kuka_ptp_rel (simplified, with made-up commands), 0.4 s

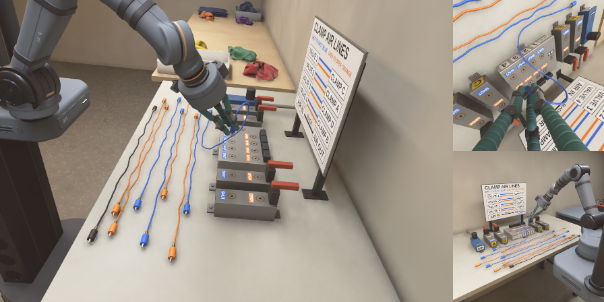R joints 55 -47 23 104 36 43 -69, 634 -64 968, 46 39 -80, -32 91 25, 18. Torso joints 685. Base. Camera 602 -795 1362, 3 84 -54, 100 2 10

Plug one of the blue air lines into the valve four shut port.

PTP_REL {A1 10.29, A2 -10.64, A3 8.70, A4 3.31, A5 27.56, A6 -5.40, A7 -21.96}
GRIP(9.3)
